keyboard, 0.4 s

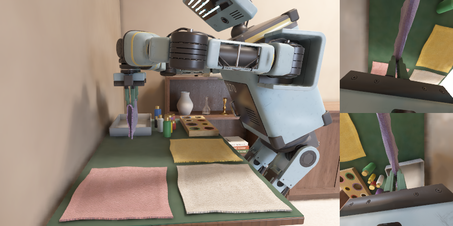R -165 140 991, 0 100 0, -100 0 -9, 6. L -152 140 817, 0 100 0, 100 0 9, 6. Base. Camera 338, 0 21 98, 100 0 0

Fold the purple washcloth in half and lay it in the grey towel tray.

B 0 -64 -0.1
